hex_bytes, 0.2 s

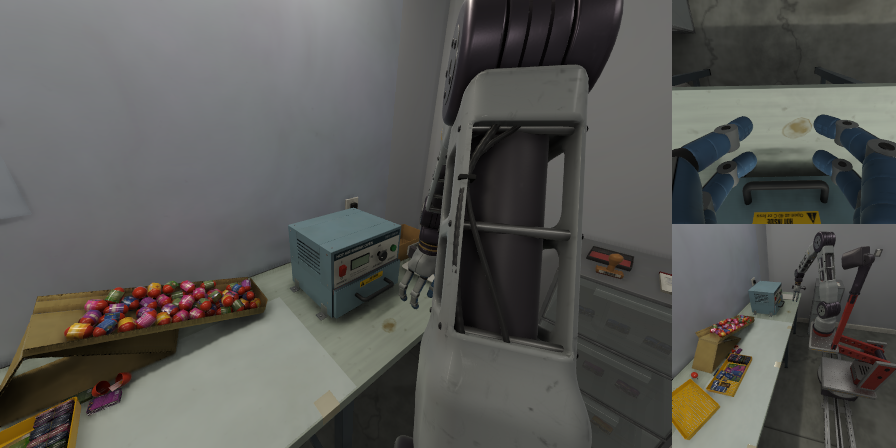R 231 446 552, -6 100 6, -78 -1 -63, 54, tips 19 -35 146, 18 35 147, -18 35 147, -18 -35 146. Base. Camera 592, 0 38 92, 100 0 0

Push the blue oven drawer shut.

done
